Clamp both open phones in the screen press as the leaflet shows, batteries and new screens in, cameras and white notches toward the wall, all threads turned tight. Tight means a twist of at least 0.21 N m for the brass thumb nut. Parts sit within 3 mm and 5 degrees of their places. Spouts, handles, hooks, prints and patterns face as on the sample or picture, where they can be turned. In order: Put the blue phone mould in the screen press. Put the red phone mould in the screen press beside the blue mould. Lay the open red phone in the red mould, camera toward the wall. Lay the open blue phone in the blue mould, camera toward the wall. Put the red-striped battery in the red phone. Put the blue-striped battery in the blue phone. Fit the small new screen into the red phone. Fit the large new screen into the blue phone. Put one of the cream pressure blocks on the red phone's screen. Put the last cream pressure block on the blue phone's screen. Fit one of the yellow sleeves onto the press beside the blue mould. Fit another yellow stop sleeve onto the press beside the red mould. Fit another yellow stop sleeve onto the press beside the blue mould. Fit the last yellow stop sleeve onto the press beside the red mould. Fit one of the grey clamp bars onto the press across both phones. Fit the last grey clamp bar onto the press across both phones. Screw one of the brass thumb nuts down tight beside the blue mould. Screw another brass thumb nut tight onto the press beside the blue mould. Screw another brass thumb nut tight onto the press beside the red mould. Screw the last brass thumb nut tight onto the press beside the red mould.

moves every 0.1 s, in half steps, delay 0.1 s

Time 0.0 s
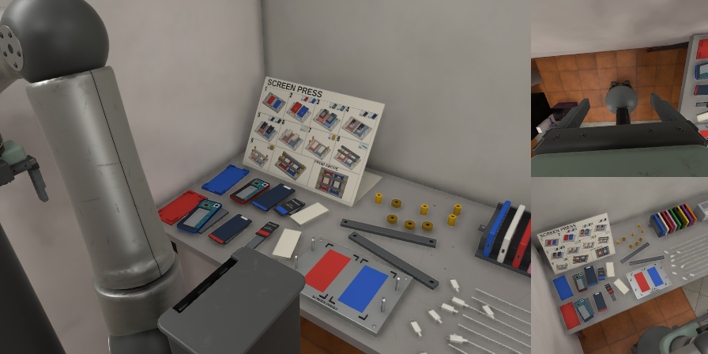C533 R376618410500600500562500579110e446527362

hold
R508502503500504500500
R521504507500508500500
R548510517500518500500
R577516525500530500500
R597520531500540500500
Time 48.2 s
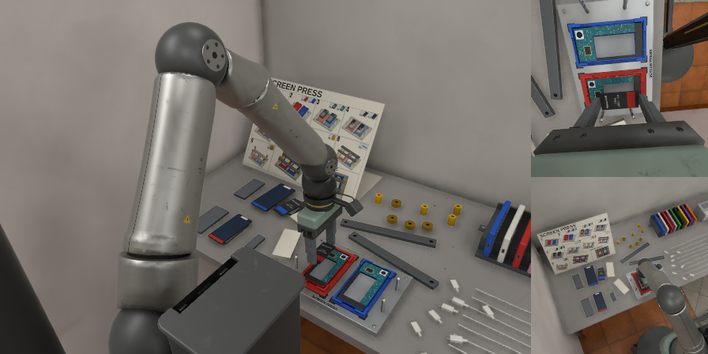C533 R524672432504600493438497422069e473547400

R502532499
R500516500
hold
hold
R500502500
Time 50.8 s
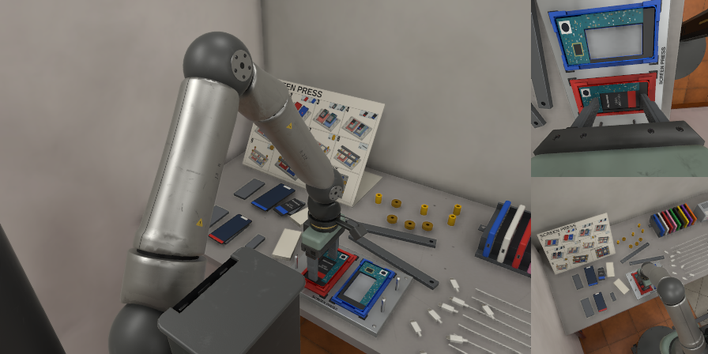C533 R525683431501600500438500422075e481550402

R495458509
R492444526500502500500
R486452553500508500500
R478480584500512500500
R472502609500512500523
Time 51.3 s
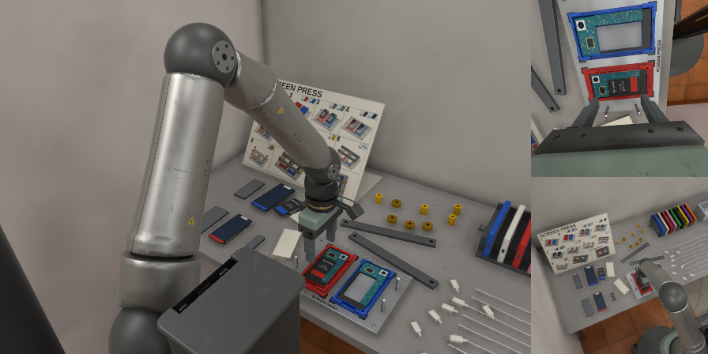C533 R523672438501600500436501424075e475546399

R468512618500512500500
R469516619500514500500
R470518621500516500500
R469518619503514501500e488564554
R467516616503514501500e493568550
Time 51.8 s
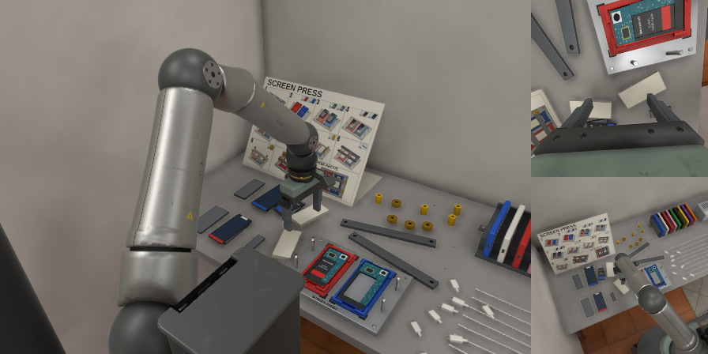C533 R515674470501600499426500433098e467561415

R473516604502512499500e495568545
R478516584502510499500
R485516556
R494520529501504502500
R499518512
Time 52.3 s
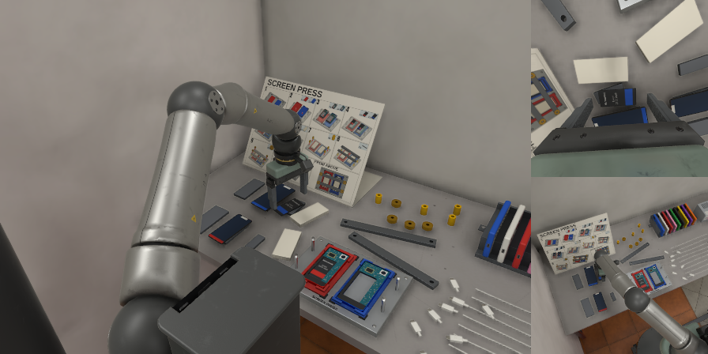C533 R508679495501600500420500440098e466578426

hold
hold
hold
R500512500
R501522502
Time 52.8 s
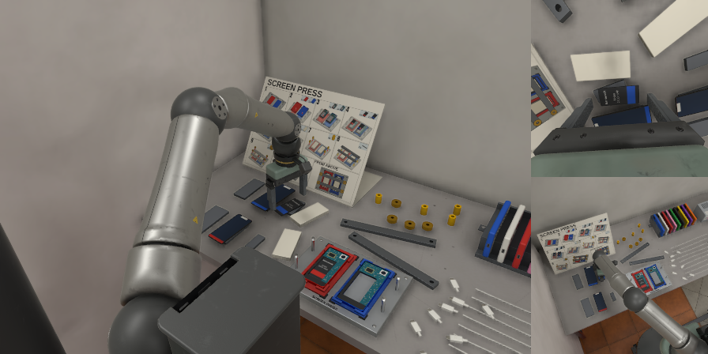C533 R507681496500600500419500441098e467580427

R501524502
R501518502
R500510500
hold
hold
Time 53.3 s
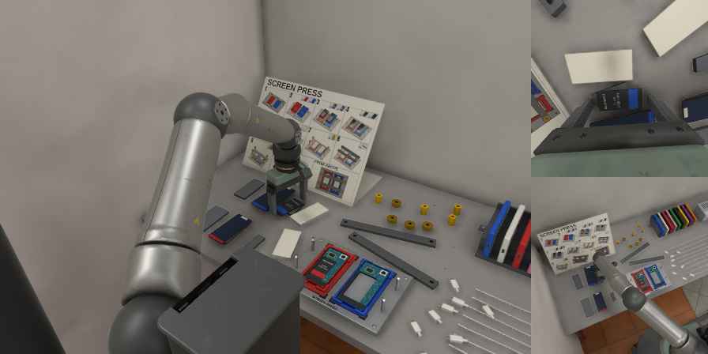C533 R508686496500600500419500441098e467583429

R500500500499500498479
hold
hold
hold
hold
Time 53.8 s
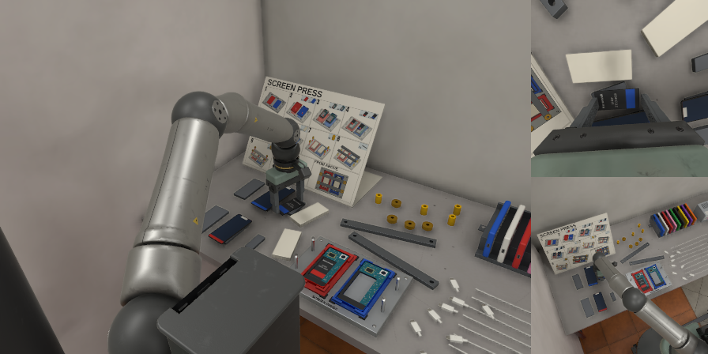C533 R507686496501600500419501441077e467583429

hold
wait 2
R500492500
R500484500500500500521
R504480503
R505480506501500502500
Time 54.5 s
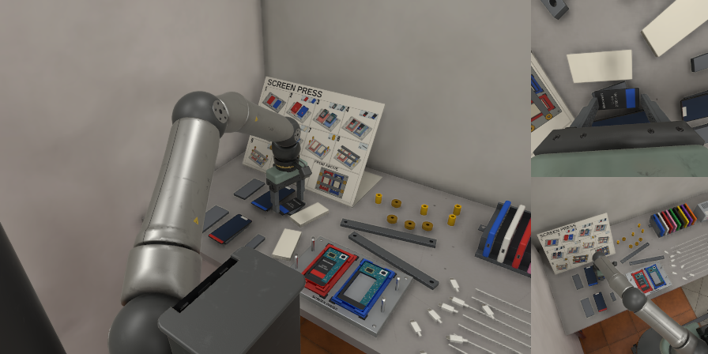C533 R508684496501600500419500441082e467582428

R504486505
hold
hold
hold
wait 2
R501510502
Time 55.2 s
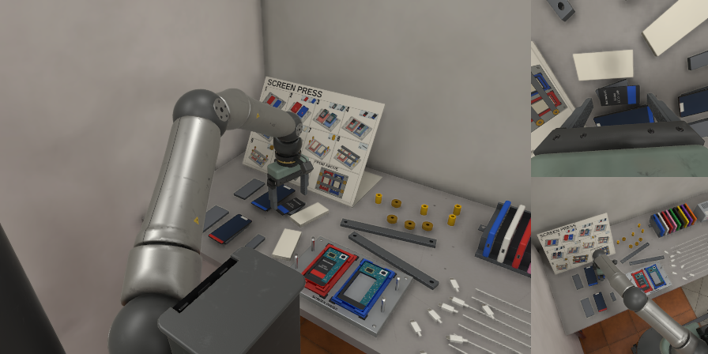C533 R508681497500600500419500441098e467581428

R500520500
R500522500
R500518500
hold
R500504500
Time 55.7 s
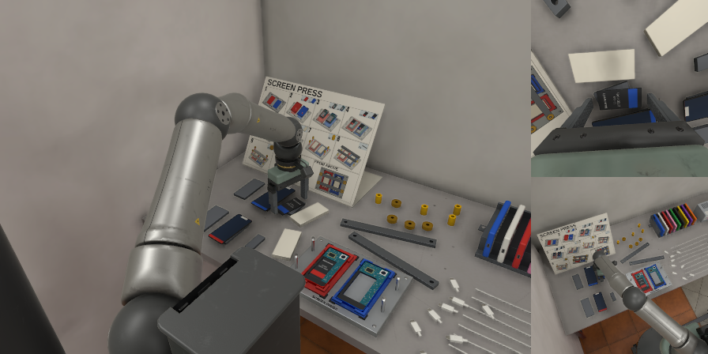C533 R508686497500600500419500441098e468584429

R500502500500502500479
hold
hold
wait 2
R498500501500500500495
hold
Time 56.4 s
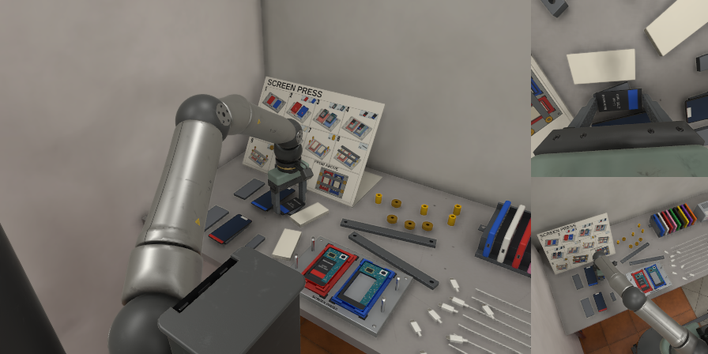C533 R508686497500600500418500442081e468584429

R500500500
hold
R502496499
R500484500
R501468497
R506446484500498500500
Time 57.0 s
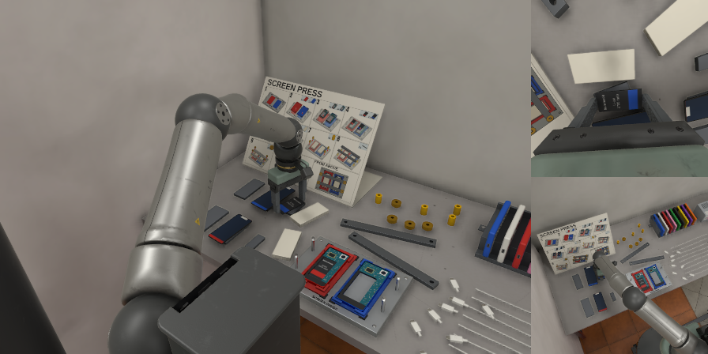C533 R508685497500600500418500442081e468583429

R515434466498496501500
R529448435497494499500
R541472409497492499500
R545488394496490500500
R546496389496488500500
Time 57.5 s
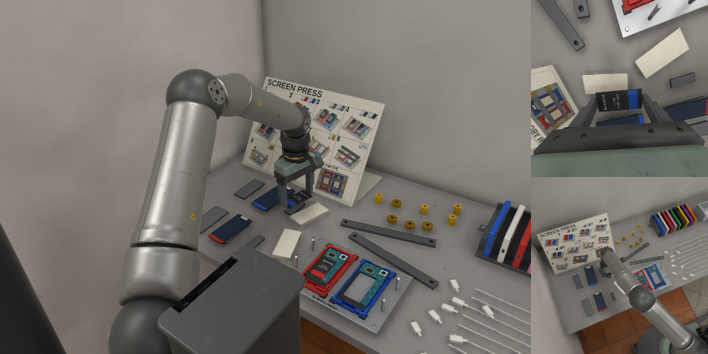C533 R514672484500600499421500438081e468568421

R548500388496488500500
R549500385496490500500
R549500385497490499500
R550498387497488499500
R550498387496488500500
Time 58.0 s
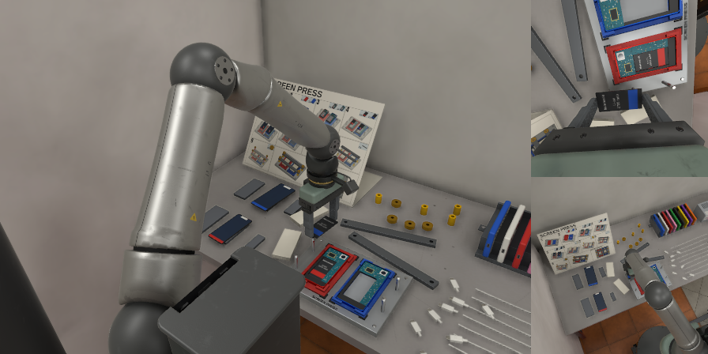C533 R528672452501600497428498430081e475555409

R548500388496490500500
R546500393497490499500e536474456
R542504402497490499500e536480460
R530522428497494499500
R519540457499496498500
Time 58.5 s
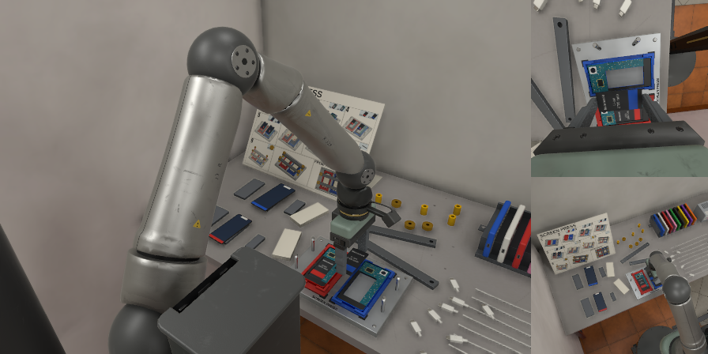C533 R541672422502600494436497423081e484547397

R510540480
R503530492
hold
R499504503
hold
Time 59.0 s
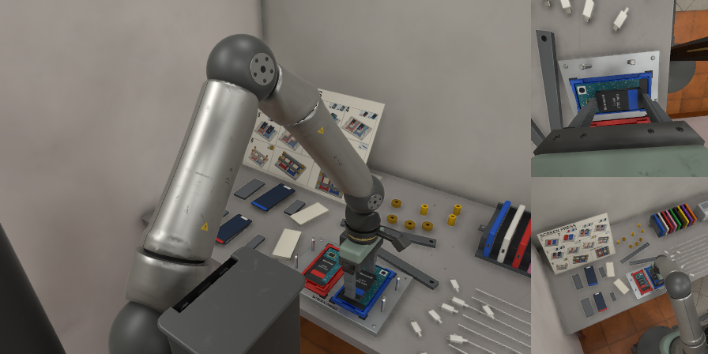C533 R543680416503600494438497422081e490550398

R500500500
hold
hold
R500504500
R502508499
R502508499
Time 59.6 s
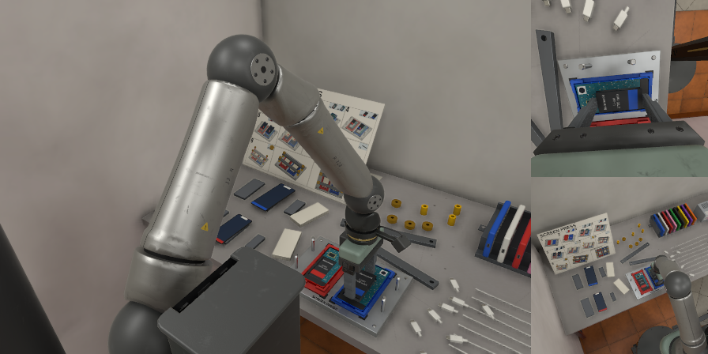C533 R543681416503600494438497422081e490551398

R500506500
R501502502
R504500503
R501502502501500497500
R500502500505500496500
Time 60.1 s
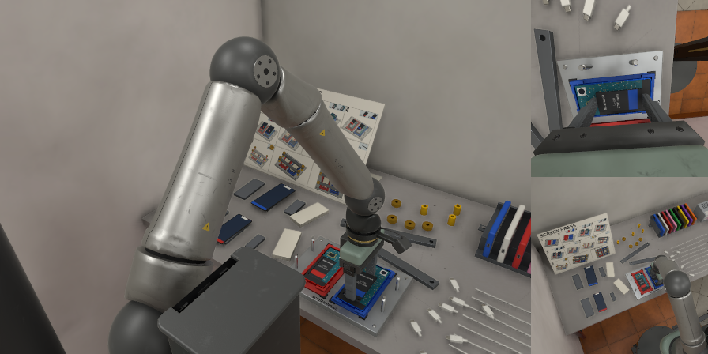C533 R544682416503600494438497422081e491552399

R498500501
R496500500
R496502502504500505500
R500504500507500510500
R502502499506500508500
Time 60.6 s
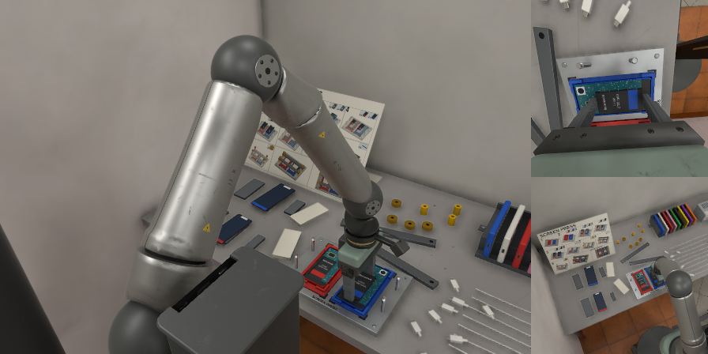C533 R543682416502600498438500422081e491551398

R500502500
hold
hold
R500502500500500500510
R500502500500500500506
hold
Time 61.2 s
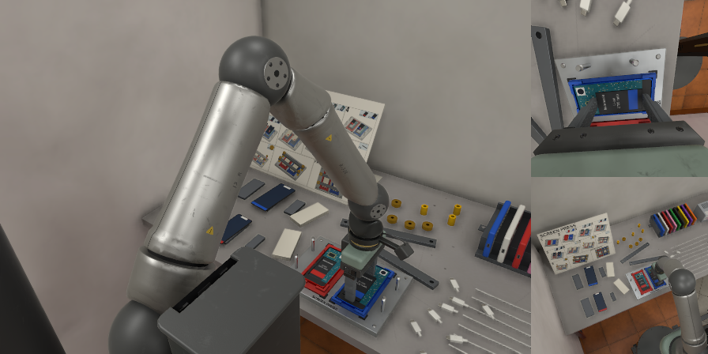C533 R543683416500600500438500422083e494551396

hold
R500494500
R499478498
R495456504500496500500
R486434513500492500500
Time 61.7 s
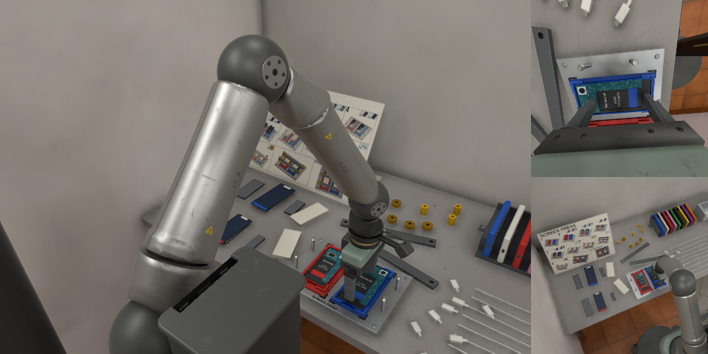C533 R543680416500600500438500422087e493550395

R468436531500482500500
R449458551500470500500
R433484568498460501484
R420504578498452501500
R415514585500448500500
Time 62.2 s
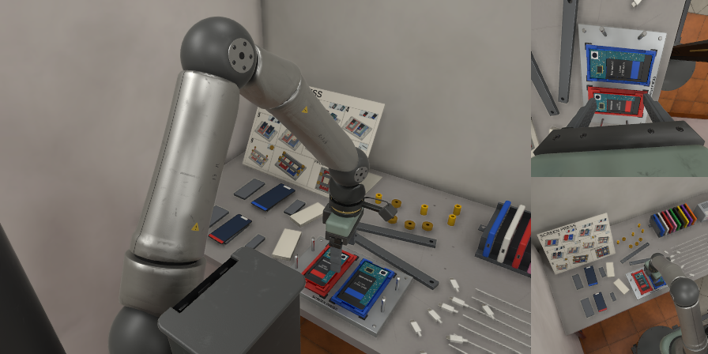C533 R532668427500600500457500410071e482543392

R415516585502448499500e475512526
R415514585500448500500e477514526
R415514585500448500500
R413516586500450500500
R415514586500450500500
